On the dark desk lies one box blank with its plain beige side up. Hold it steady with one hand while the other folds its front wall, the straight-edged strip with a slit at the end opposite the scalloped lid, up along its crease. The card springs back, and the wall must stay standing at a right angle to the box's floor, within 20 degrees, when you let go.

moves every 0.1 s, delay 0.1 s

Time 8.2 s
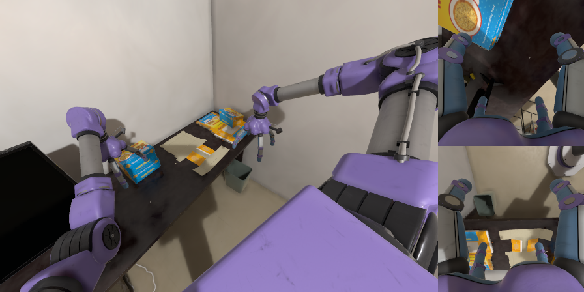C543 R549639403500600500401500489196t500390679i609500679m500609679r391500679 L386638358500600500582500557196t500610679i610500679m500390679r390500679

hold
R499502503501500502500 L499496502501500500500
R497504508502500506500 L499490504504501500500
R495507514503499510500 L498481507507501501500
R493509519504499514500 L498475509509501501500
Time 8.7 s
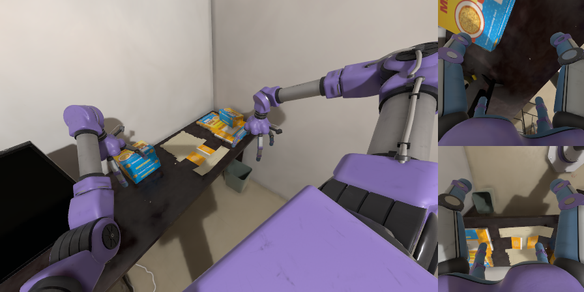C543 R548640405494600502401495489196t500390679i609500679m500609679r391500679 L385635359500600504583498556196t500610679i610500679m500390679r390500679

R492510521506500515500 L496470511511502501500
R491510520506500516500 L496469511511503502500
R491510518506500516500 L495467510512502502500
R491510517507500516500 L495466510513502503500
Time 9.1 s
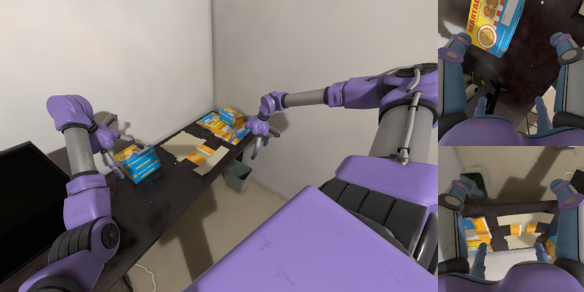C543 R544644414473596509404474487196t500390679i609500679m500609679r391500679 L384623364498598520584491553196t500610679i610500679m500390679r390500679

R490510515507500516500 L494464509513502504500
R490509514507500516500 L493462509513503505500
R490509512507501516500 L491461509514502506500
R488508509507501516500 L491460508515501506500
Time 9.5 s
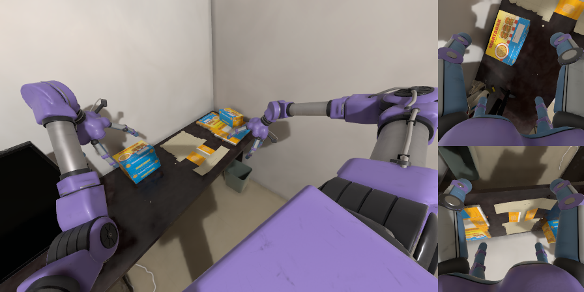C543 R539647420452586517413454483196t500390679i609500679m500609679r391500679 L381607369493592538587487548196t500610679i610500679m500390679r390500679

R487507507507501515500 L490459508515501507500
R486505505506501514500 L488460508515501508500
R486503503506501514500 L487459507516500509500
R487501502506501513500 L486458507516499509500
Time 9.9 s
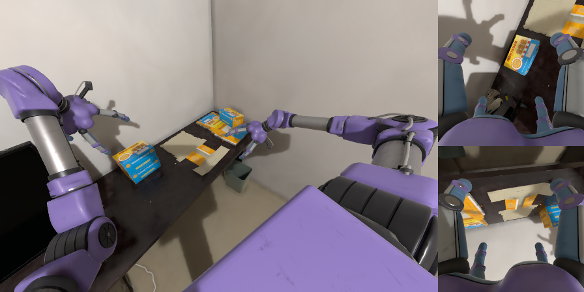C543 R533649422435572524424438480196t500390679i609500679m500609679r391500679 L376588373484580557589487544196t500610679i610500679m500390679r390500679

R486499501505501513500 L485458507516498509500
R485496501504500512500 L485458507517497509500
R486493501504500512500 L485458507517496510500
R486492502504500511500 L484459507517496510500
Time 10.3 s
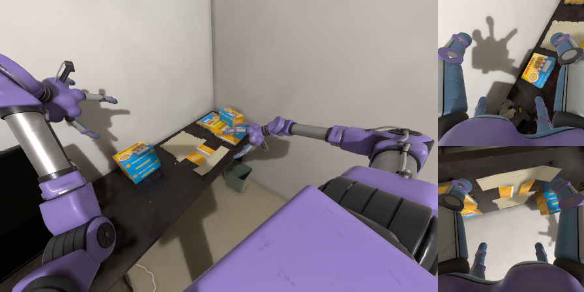C543 R527647423423557529436427475196t500390679i609500679m500609679r391500679 L369569376472562574589488544196t500610679i610500679m500390679r390500679

R487491504503501510500 L484461506517496509500
R488489506503501510500 L484461505518495508500
R489489509503501510500 L484462504518495508500
R490489513503501509500 L485463504518495508500
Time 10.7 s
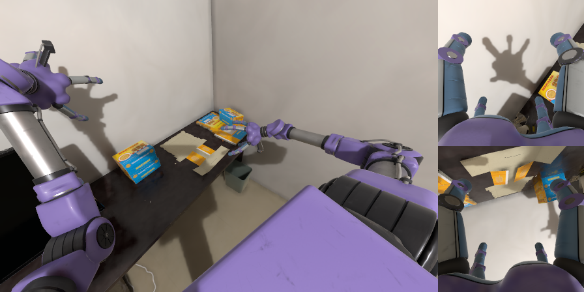C543 R521643425416544532448420472196t500390679i609500679m500609679r391500679 L362551379460538584588488547196t500610679i610500679m500390679r390500679

R491490516502501509500 L485464503518495508500
R492491520501502508500 L486465503517494508500
R492496524499503507500 L487467502517494508500
R490501529497504506500 L488468502518495507500
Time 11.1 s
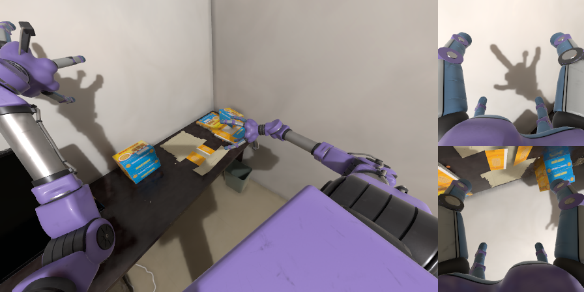C543 R517638433412533534457414472196t500390679i609500679m500609679r391500679 L355534381451512586585486551196t500610679i610500679m500390679r390500679

R485507533495506505500 L489470501518496507500
R479514535491507504500 L490472500518496507500
R472521534488507503500 L493476500517497507500
R465524531486507501500 L495482501514498507500
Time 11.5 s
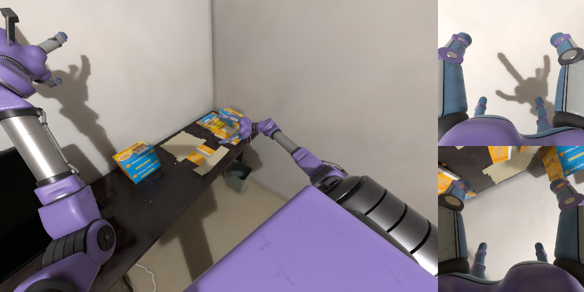C543 R510642447412530537462409484196t500390679i609500679m500609679r391500679 L350520381446485583584481552196t500610679i610500679m500390679r390500679

R459525525485506499500 L496487501512498506500
R455523518485505498500 L497489501510499505500
R452522513485504497500 L499492502508499504500
R450519508485503496500 L500494501507500504500
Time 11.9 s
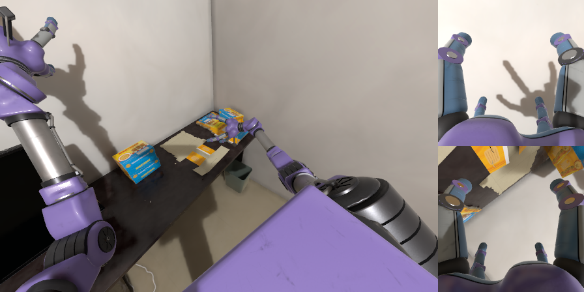C543 R492653456415538536462408507196t500390679i609500679m500609679r391500679 L349513381445468577584479550196t500610679i610500679m500390679r390500679

R449516503486502496500 L501495501507500504500
R448513499486502495500 L500496501506500503500
R448510495487501494500 L501496501505501503500
R447507492487500493500 L502497501505501503500
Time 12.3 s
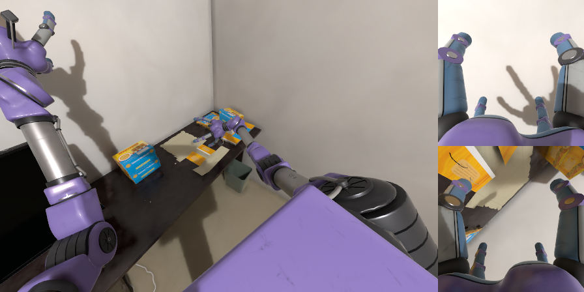C543 R469660456418550528457414527196t500390679i609500679m500609679r391500679 L350510381447458574585479549196t500610679i610500679m500390679r390500679

R453505490489500493500 L501498501504500503500
R464502491492500494500 L501498501503500502500
R478501494495500496500 L501498500502501502500
R490499497
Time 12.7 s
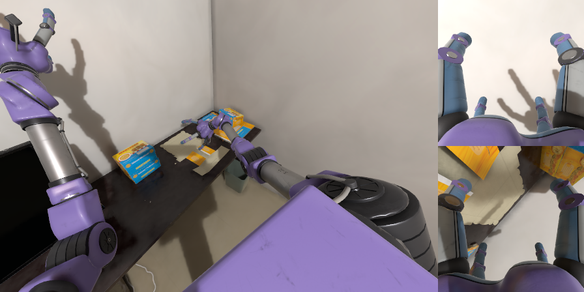C543 R452662452423560520450422539196t500390679i609500679m500609679r391500679 L350509381449452571585479547196t500610679i610500679m500390679r390500679

hold
hold
hold
R500508501 L500503502503500500500
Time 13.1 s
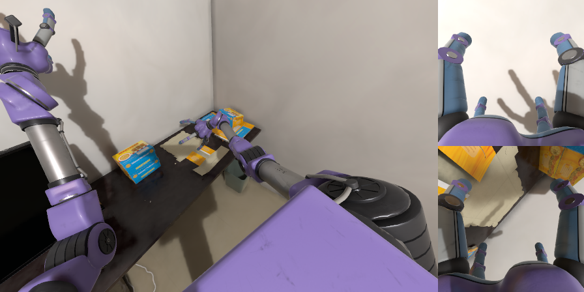C543 R451662451423561520449423539196t500390679i609500679m500609679r391500679 L350509381450452572586479547196t500610679i610500679m500390679r390500679

R500515502 L503504504507501502500
R500515501 L508504507509503506500
R500511500 L514501507509504509500
R497507496 L522500509508505512500
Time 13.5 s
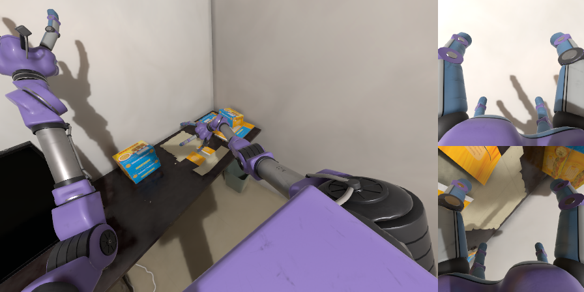C543 R451667452423561520449423539196t500390679i609500679m500609679r391500679 L353510383454442568588480542196t500610679i610500679m500390679r390500679

R494505492 L528500512507507515500
R493503489500501499500 L532501514505508517500
R493501486500502500500 L535504515504509517500
R491501482500502500500 L537508515502509517500
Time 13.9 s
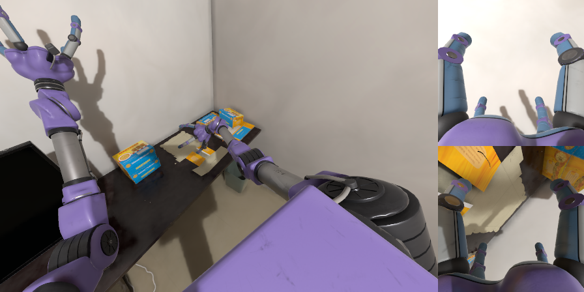C543 R448669448424561520449424540196t500390679i609500679m500609679r391500679 L366509388475428565594496533196t500610679i610500679m500390679r390500679

R489501479500502500500 L538512515501509518500
R487500477500503500500 L539515515499510518500
R487500476500503501500 L539519515498511517500
R486500476500503501500 L539523514497511516500
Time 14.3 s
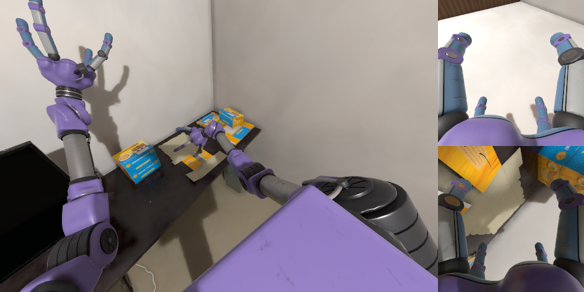C543 R444669439425562524451424542196t500390679i609500679m500609679r391500679 L383515395502425566596520520196t500610679i610500679m500390679r390500679

R485500478 L539528514496511516500
R486500480500502500500 L538531513495511516500
R488500483500502500500 L536534513494511516500
R494497489 L534537511493510515500
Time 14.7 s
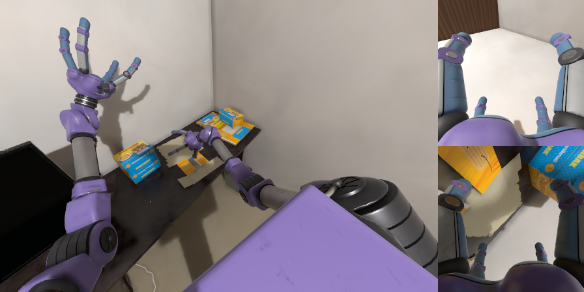C543 R438669430426561527452423543196t500390679i609500679m500609679r391500679 L401527401528433568591541503196t500610679i610500679m500390679r390500679

R501493496 L531540510493510514500
R508486498500500502500 L530542509492510513500
R513481497500501503500 L527543508491510512500
R521479491501502505500 L525546506491510510500
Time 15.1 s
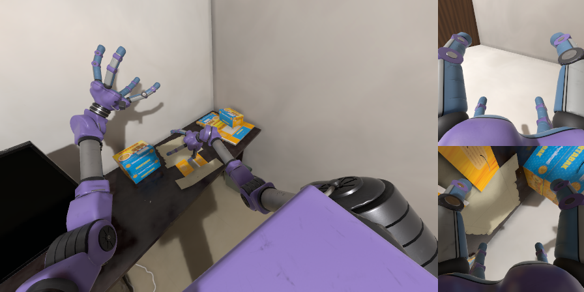C543 R439665428425560528454423544196t500390679i609500679m500609679r391500679 L415545405550448569581557485196t500610679i610500679m500390679r390500679

R527481485501503507500 L523547505490509509500
R534487477501503509500 L521548504489508509500
R538490473502503510500 L520548503489508508500
R533494474502503509500 L518549502489508507500
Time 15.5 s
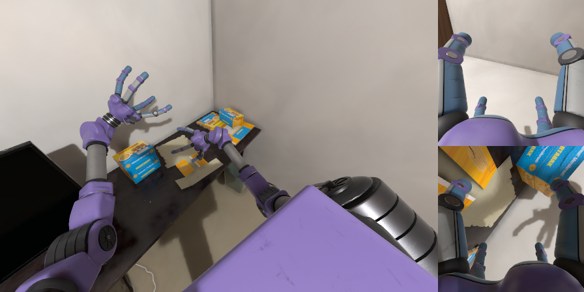C543 R451657420421552532464418544196t500390679i609500679m500610679r391500679 L426566407564465568570563467196t500610679i610500679m500390679r390500679

R526496478501502508500 L516550501488507506500
R522498480501502507500 L514551500487506505500
R523499479501502507500 L514551499487505504500
R526499469502503509500 L512551498487505502500
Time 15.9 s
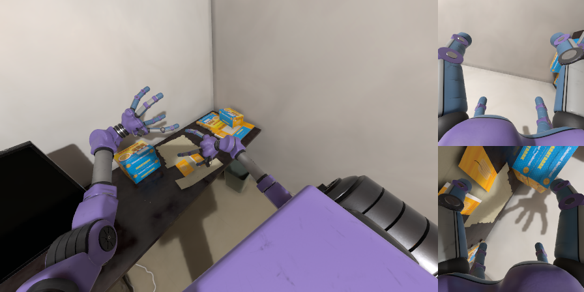C543 R463655411417543537475414544196t500390679i609500679m500610679r391500679 L433589407573482566562560449196t500610679i610500679m500390679r390500679

R527500459502503510500 L511552498486504501500
R520501459502503509500 L510551497485502500500
R511501466501502507500 L509552497485501500500
R507501471501502506500 L507553497484500499500
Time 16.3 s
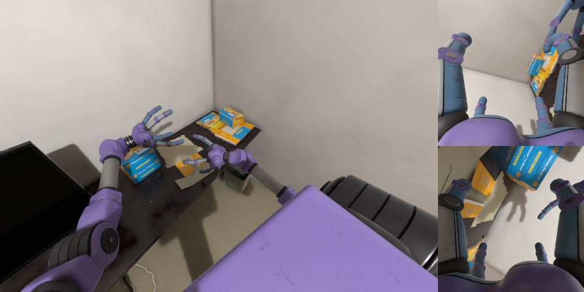C543 R472654396415531542488410543196t500390679i609500679m500610679r391500679 L437611406576495565559548435196t500610679i610500679m500390679r390500679

R506502470501502506500 L507553497484499498500
R503503463502502507500 L506553496484497497500
R499504457502503509500 L504553497484496496500
R494505457502503510500 L503553496483494495500
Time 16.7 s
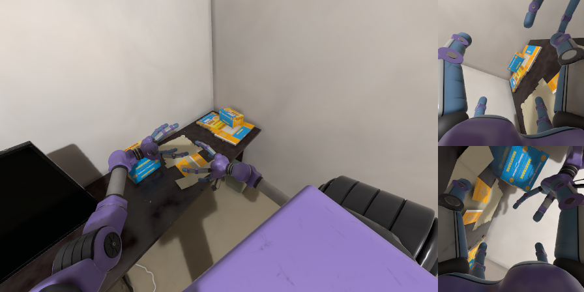C543 R474655381414522546498409541196t500390679i609500679m500610679r391500679 L440635405574507566562529427196t500610679i610500679m500390679r390500679

R489506462501503509500 L502551497484493495500
R485506467501503508500 L502542497487493496500
R482506471501502507500 L500529498491495497500
R481507474501501506500 L500516499495497499500
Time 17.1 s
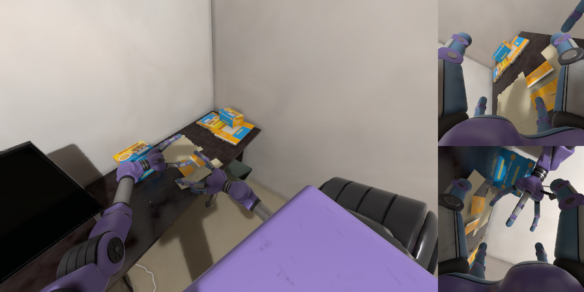C543 R469657365415510551513409539196t500390679i609500679m500610679r391500679 L441655403569516570570509429196t500610679i610500679m500390679r390500679

R481507479501501506500
R488504487
hold
hold
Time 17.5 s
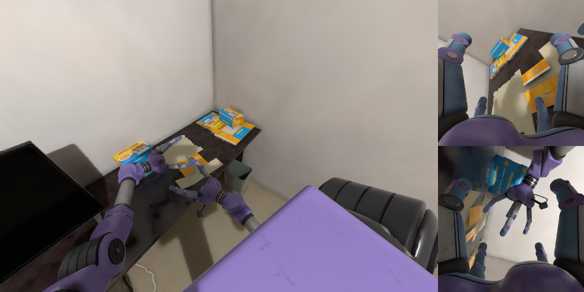C543 R464659358416504553519409538196t500390679i609500679m500610679r391500679 L441657403568517571571507430196t500610679i610500679m500390679r390500679

hold
L500501500
L501506501499499501500
L501510502
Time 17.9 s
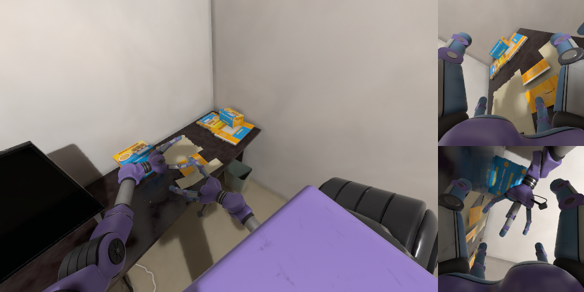C543 R463659358415504553519409538196t500390679i609500679m500610679r391500679 L441658403568518571571507430196t500610679i610500679m500390679r390500679

L501513503499498502500
L500513503499498502500
L501513502499498502500
L501512503499498502500
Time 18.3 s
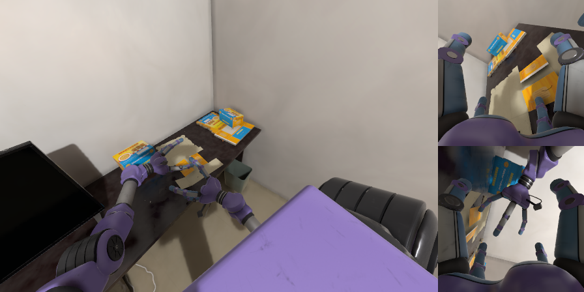C543 R463659358415504553519410538196t500390679i609500679m500610679r391500679 L441663404566520573573508432196t500610679i610500679m500390679r390500679

L501511502
L500508501
L500505500r495500498
L501502499r491499497
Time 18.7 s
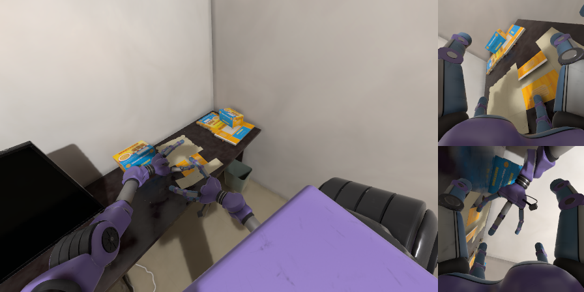C543 R463659358415504553519409538196t500390679i609500679m500610679r391500679 L441667405564522573574508433196t500610679i610500679m500390679r398501681

Lr489499496
Lr487499496
L501503499r486500495
Lr485499494
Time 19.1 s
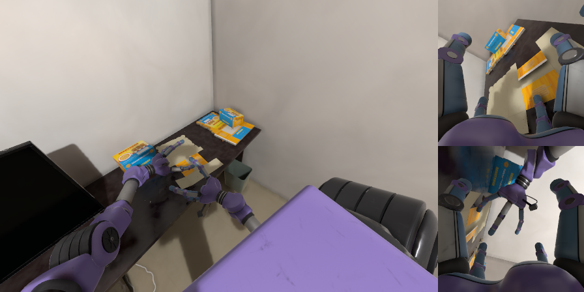C543 R463659358415504553519409538196t500390679i609500679m500610679r391500679 L441667405564522573574508433196t500610679i610500679m500390679r398500681

Lr483499494
Lr482499493
Lr480499492
Lr480499492
R499501501 Lr478499491
R497507505 Lr477498490
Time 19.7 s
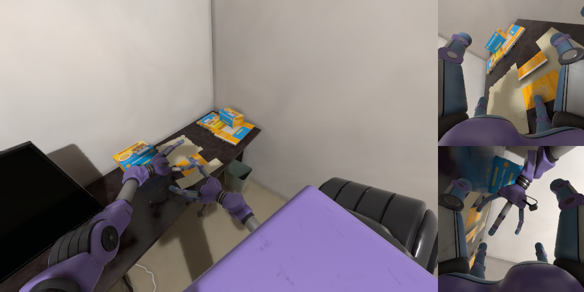C543 R463659358415504553519409538196t500390679i609500679m500610679r391500679 L441666406564522573574508433196t500610679i610500679m500390679r397501681

R494513510499500501500 Lr476498490
R492516513499501501500 L500504498r476498489
R492514514499501501500 Lr475498489
R492511515498501501500 L500504497r474498488
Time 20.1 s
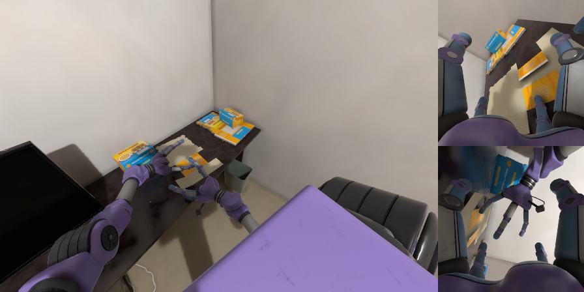C543 R461664362415504553520410539196t500390679i609500679m500610679r391500679 L441666406564522573574508433196t500610679i610500679m500390679r395501681

R492508516 Lr474498488
R492506518499501500500 L500504497r474498487
R492504520499501501500 L500504498r474498487
R495502519498501501500 L500504498500500501500r474498487
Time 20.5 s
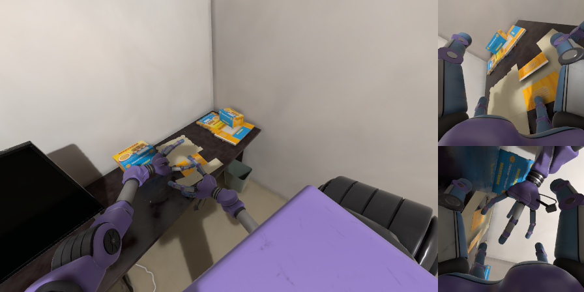C543 R457667370416503554522411540196t500390679i609500679m500610679r391500679 L441665406564521573574508433196t500610679i610500679m500390679r393500680

R500502516 L499505498r474499487
R507502514
R511501514 L498505498r475499487
R515501514 L498504498
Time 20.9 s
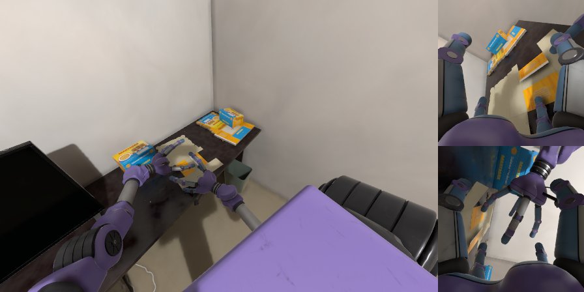C543 R458668376416504554523412542196t500390679i609500679m500610679r391500679 L442665406564521574574508433196t500610679i610500679m500390679r391500679

R517501514 Lr475499486
R516501513 Lr476499487
R515501513
R514500512
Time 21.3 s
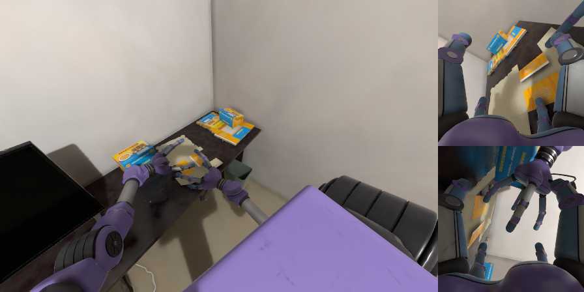C543 R465668382416504554523412542196t500391679i609500679m500610679r391500679 L442664406564521574574508433196t500610679i610500679m500390679r389499678

R512499511 L498505498
R510495511501501500500 Lr478500489
R509491511502501500500
R509489511502501500500 L499505498
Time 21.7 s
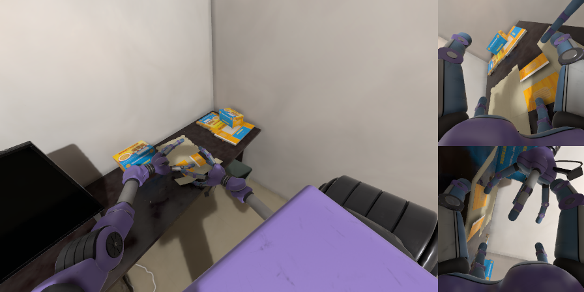C543 R470667387416503554523412541196t500390679i609500679m500610679r391500679 L442664406564521574574509433196t500610679i610500679m500390679r388499678

R509488512503501500500 Lr479500490
R510488513503501500500 Lr480500490
R510489514503501500500 Lr481501490
R509489516503501500500 Lr481501490
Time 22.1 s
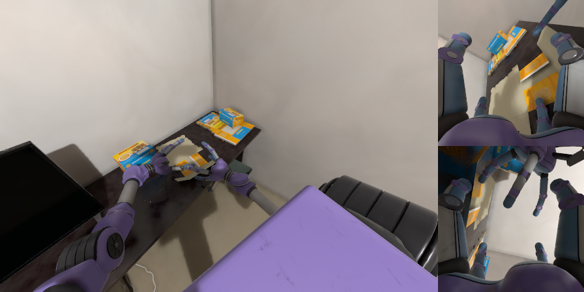C543 R474661392417502555523410537196t500390679i609500679m500610679r391500679 L442664406564521574574509433196t500610679i610500679m500390679r388499678

R507488517503501500500 L498504498
R506488518504501500500 Lr481501491
R505489518504501500500 L499504499r482501491
R502490518504501500500 L499505499
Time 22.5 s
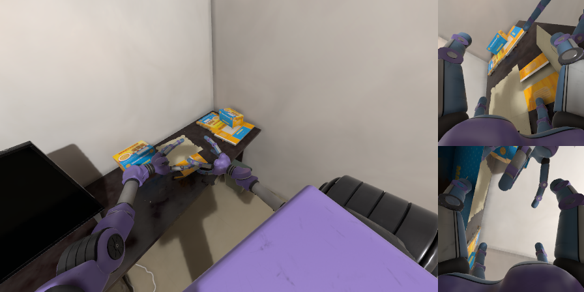C543 R477656400417499556523408532196t500390679i609500679m500610679r391500679 L441664405564521574574509433196t500610679i610500679m500390679r387500678

R499492516504502500500 Lr484501492
R496494514504502500500
R495496511504502500500 Lr484500492
R495498509504501500500 L499504498
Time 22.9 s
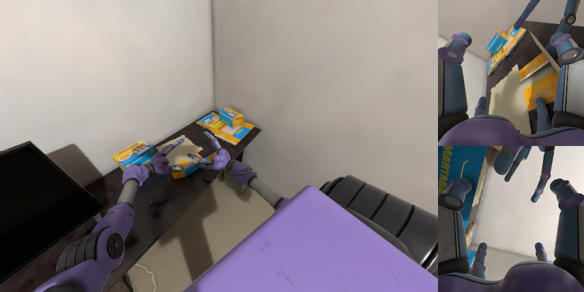C543 R477653406418496557524407527196t500390679i609500679m500610679r391500679 L441664406564522574574509433196t500610679i610500679m500390679r388500678

R496499507503501500500 Lr485500493
hold
R500500501 Lr486501493
R504500496500500500500 L500504499
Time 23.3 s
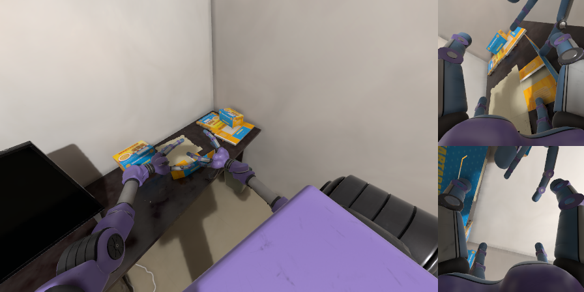C543 R476652408419494558524406524196t500390679i609500679m500610679r391500679 L441664405564521574574509433196t500610679i610500679m500390679r388499678

R508499491499500500500 Lr487501493
R512498485497500500500 Lr487501494
R515496481496499500500
R517494479496499500500
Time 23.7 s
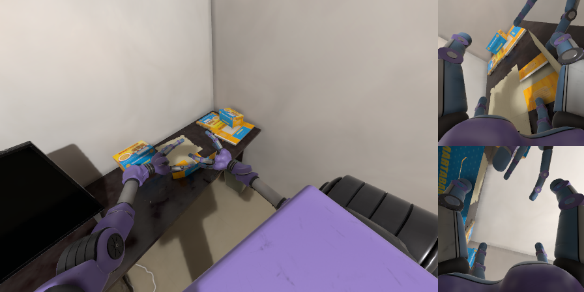C543 R480652404419496558524406526196t500390679i609500679m500610679r391500679 L441664406564522573574509433196t500610679i610500679m500390679r388499678

R517492479496499501500 Lr488502495
R514491482497499501500
R511492487498499500500 Lr489502495
R506496493
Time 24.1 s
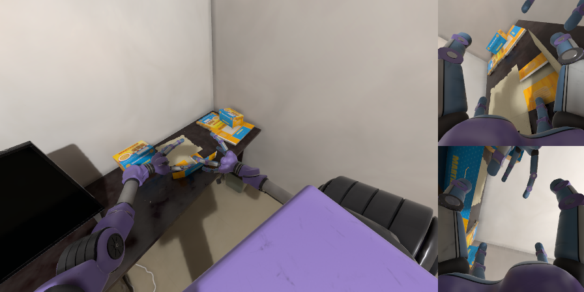C543 R487648395418499557523408532196t500390679i609500679m500610679r391500679 L441664406564522573574509433196t500610679i610500679m500390679r388500678

L500504498r489502495
R499500500 Lr490502495
hold
L500504499r490502495
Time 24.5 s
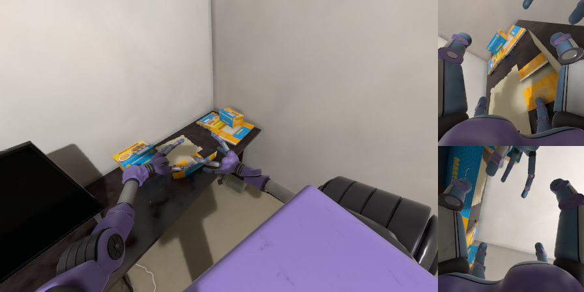C543 R488648394418499557523408532196t500390679i609500679m500610679r391500679 L441664405564522574574509433196t500610679i610500679m500390679r389500678

hold
hold
R497496501503497499500 L499490496500503499500
R492492502506494498500 L497477491500506500500
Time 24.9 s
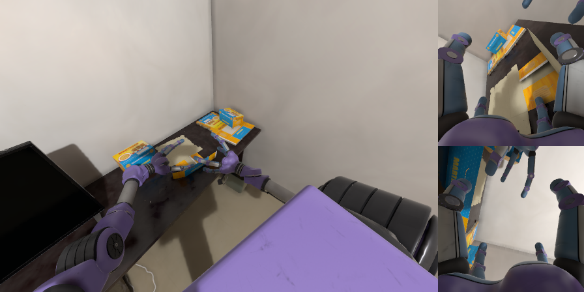C543 R487648394417499556523408532196t500390679i609500679m500610679r391500679 L441664405565522573573509433196t500610679i610500679m500390679r389500678

R487487503509491496500 L490473481501508500500r498500499
R483485504511489495500 L487475471501510500500r508499504
R479485507511488493500 L487475466502511500500r510499504
R477487509510488491500 L490472468502511500500
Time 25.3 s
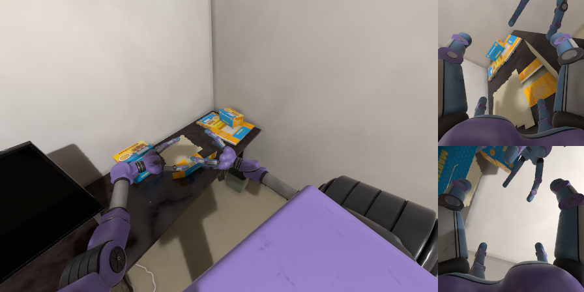C543 R481642395410497544513403521196t500390679i609500679m500610679r391500679 L438654396573522565565510424196t500610679i610500679m500390679r384501676

R475490511508489490500 L495473474502510500500r504499502
R474494514506491489500 L498474480502509500500
R472495517504493489500 L501474485501509499500
R471496519501495488500 L502474488501508499500
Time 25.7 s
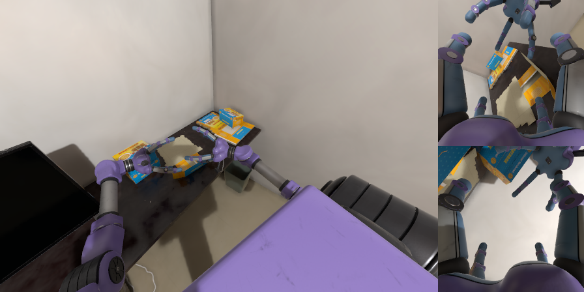C543 R470638400405506530497401510196t500390679i609500679m500610679r391500679 L436642385580521556555513417196t500610679i610500679m500390679r390500679

R471500521499498487500 L502479492501506500500
R472505523496501487500 L501490495
R473510524494503487500
R475515524492505487500 L500500500
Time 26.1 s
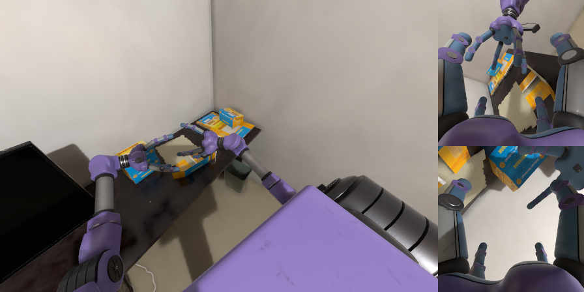C543 R457640409407524527479403513196t500390679i609500679m500610679r391500679 L437636382583521551549513414196t500610679i610500679m500390679r390500679

R478519524490506487500
R480521523489508488500
R482523522488508488500
R485526520488508487500
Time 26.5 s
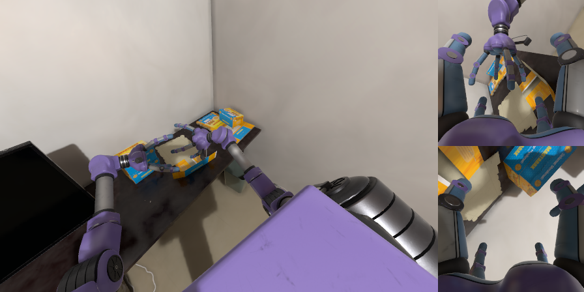C543 R448649419415543529465411530196t500390679i609500679m500610679r391500679 L437635382584521551549513414196t500610679i610500679m500390679r390500679

R488527519488509488500
R490527517489508489500
R493524513491506492500
R496520508
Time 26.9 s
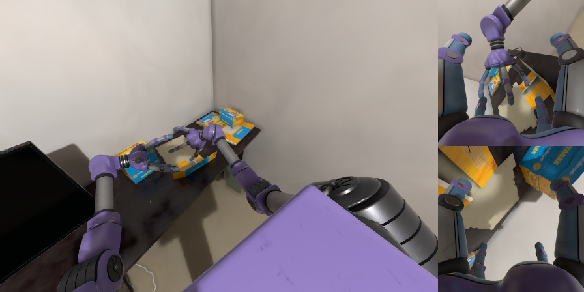C543 R443661427426561529456424548196t500390679i609500679m500610679r391500679 L437635382584521551549513414196t500610679i610500679m500390679r390500679

R498516504499501498500
R499515503
R501512504
R506509506
